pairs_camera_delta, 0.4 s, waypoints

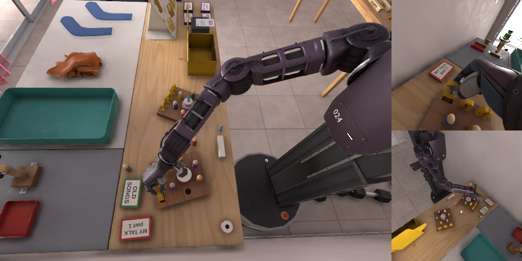R -126 204 623, 9 80 59, -96 23 -16, 2, tips 13 29 104, 13 48 105, 6 38 53, -9 35 47, -18 35 43. Camera 775, 4 -47 -88

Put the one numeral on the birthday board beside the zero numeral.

position x=-3 y=+14 z=+26 rotation rx=+0.1 ry=-0.1 rz=+0.3 grip=-2 thumb thumb_x=+1 thumb_y=+12 thumb_z=-4 index index_x=+2 index_y=-12 index_z=-4 middle middle_x=+0 middle_y=+0 middle_z=+0 ring ring_x=+0 ring_y=+0 ring_z=+0 little little_x=+0 little_y=+0 little_z=+0
